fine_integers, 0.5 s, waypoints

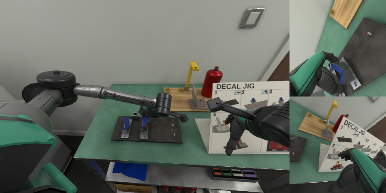R 424 -75 176, 0 0 -100, 100 0 0, 96, tips 15 -12 123, 21 106 124, 4 106 125, -13 107 122, -28 104 102. L 412 235 67, -31 35 -89, -90 -42 14, 67, tips 15 -6 124, 24 -89 125, 6 -87 125, -10 -42 56, -22 -42 51. Base. Head 30 34. Camera 119 44 516, 66 41 -63, 49 -87 -5
42377,-7547,17589,-22214,-22209,-3,9600,1499,-1205,12306,2110,10565,12424,397,10633,12532,-1252,10669,12162,-2813,10437,10222,41197,23487,6685,-24486,16155,6950,6692,1488,-610,12440,2365,-8858,12523,648,-8746,12485,-994,-4221,5607,-2193,-4216,5083,0,0,0,5194,6010

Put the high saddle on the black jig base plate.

42404,-7512,17572,-22213,-22209,2,9600,1492,-1200,12307,2112,10562,12425,393,10631,12533,-1256,10666,12164,-2815,10434,10224,41202,23579,7377,-24487,16168,6970,7899,1477,197,12417,2373,-9583,12518,619,-9458,12510,-1039,-4169,5671,-2128,-4130,5149,1,1,0,5203,6010
